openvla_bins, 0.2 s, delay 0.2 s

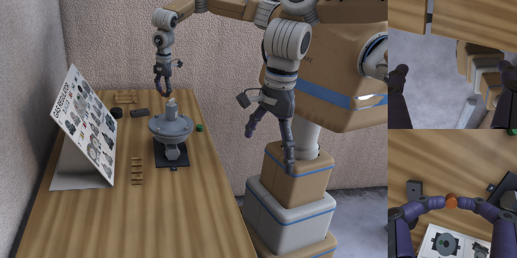R -126 -137 1414, -5 86 50, 52 45 -73, 12, tips 0 -16 129, 0 12 130. L 156 43 736, -5 87 49, -40 -47 78, 126, tips 0 75 146, 0 -74 147. Base. Camera 714, 5 -87 -49

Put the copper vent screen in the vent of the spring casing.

139 134 86 130 96 110 0 128 128 128 128 128 128 128 128 128 128 128 128 255 128 128 128 128 128 128 128 128 128
